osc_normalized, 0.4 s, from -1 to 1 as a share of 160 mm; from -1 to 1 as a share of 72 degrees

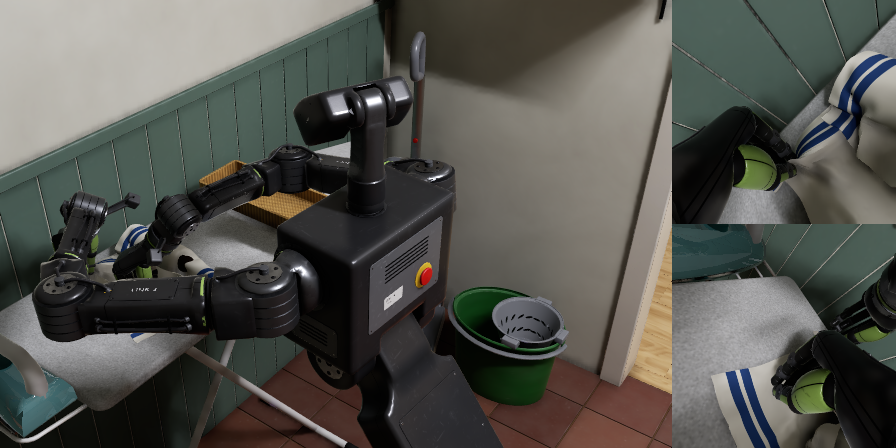R 436 207 930, -1 0 -100, 84 55 -1, 0, tips 14 43 124, 21 52 126, 4 50 125, -13 51 122, -27 53 109. L 605 208 930, 0 -1 -100, -99 16 0, 0, tips 14 -38 125, 21 -52 126, 4 -50 126, -13 -47 122, -27 -49 109. Base. Camera -701 904 1947, 55 -63 -55, -75 -66 0

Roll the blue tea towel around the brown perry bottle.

[-0.024, 0.022, -0.034, 0.000, 0.000, 0.000, 0.40, 0.000, -0.156, 0.013, 0.002, 0.135, 0.009, -0.001, 0.125, 0.008, 0.000, 0.104, 0.001, -0.006, 0.114, 0.004, 0.000, 0.000, 0.000, 0.000, 0.000, 0.000, 0.99, 0.000, 0.000, 0.000, 0.000, 0.000, 0.000, 0.000, 0.000, 0.000, 0.000, 0.000, 0.000, 0.000, 0.000, 0.000, 0.000, 0.000, 0.000]
